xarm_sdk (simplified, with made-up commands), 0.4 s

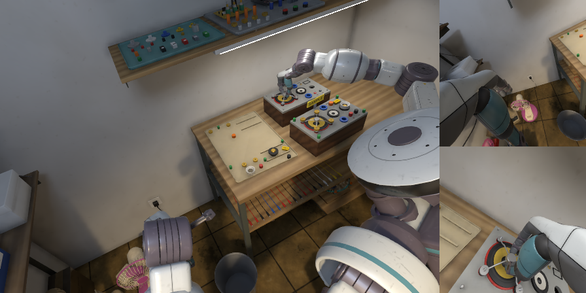R 823 -498 148, 1 0 -100, 95 -32 1, 10, tips 22 36 153, 24 77 155, 9 55 79. L 513 456 293, 0 0 -100, -100 0 0, 119, tips 21 14 152, 30 -130 154, 6 -130 154. Base. Camera 130 503 944, 59 -42 -69, -69 -71 -16
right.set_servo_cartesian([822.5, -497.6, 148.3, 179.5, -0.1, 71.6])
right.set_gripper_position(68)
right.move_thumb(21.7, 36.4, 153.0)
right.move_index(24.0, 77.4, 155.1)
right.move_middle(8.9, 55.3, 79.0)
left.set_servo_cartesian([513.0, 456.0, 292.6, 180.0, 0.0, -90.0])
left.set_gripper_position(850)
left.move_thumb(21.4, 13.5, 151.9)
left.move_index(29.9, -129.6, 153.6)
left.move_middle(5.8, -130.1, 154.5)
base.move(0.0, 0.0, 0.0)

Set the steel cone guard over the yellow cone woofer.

right.set_servo_cartesian([822.6, -497.6, 146.1, 179.4, -0.1, 71.6])
right.set_gripper_position(0)
right.move_thumb(23.7, 45.4, 151.1)
right.move_index(25.0, 68.4, 153.1)
right.move_middle(8.9, 55.3, 78.9)
left.set_servo_cartesian([512.9, 456.1, 292.6, 180.0, 0.0, -90.0])
base.move(0.2, -0.1, 0.0)
